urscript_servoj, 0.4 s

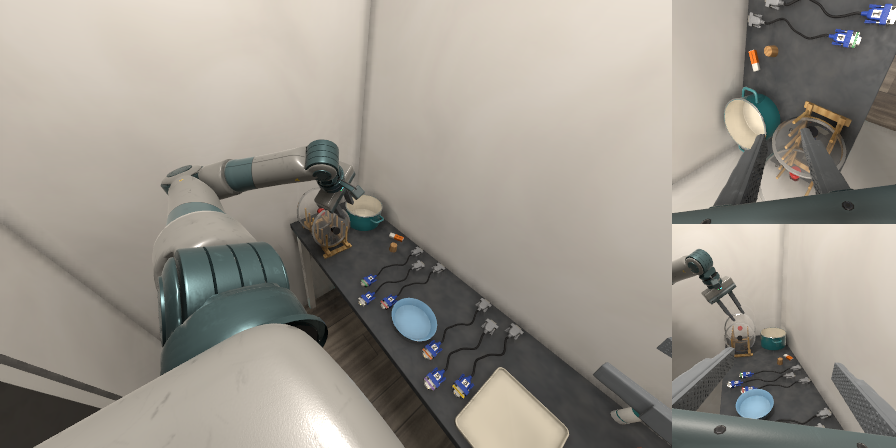R joints 27 39 -14 137 -93 61 -7, 488 -73 378, 29 93 -23, 94 -32 -10, 128. L joints -24 76 32 139 -122 94 -30, 440 529 261, 45 25 -86, -80 -32 -51, 45. Torso joints 757. Camera 99 71 708, 41 62 -67, 83 -55 0
servoj([0.4764, 0.6774, -0.2452, 2.3847, -1.6273, 1.0565, -0.1200]) # right
rq_move(0) # right
servoj([-0.4196, 1.3260, 0.5662, 2.4325, -2.1254, 1.6321, -0.5182]) # left
rq_move(166) # left
set_torso([0.757])

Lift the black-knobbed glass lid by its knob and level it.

servoj([0.4820, 0.6776, -0.2449, 2.3850, -1.6253, 1.0584, -0.1153]) # right
servoj([-0.6680, 1.7809, 0.3139, 2.4068, -2.2625, 1.4675, -0.2125]) # left
set_torso([0.754])
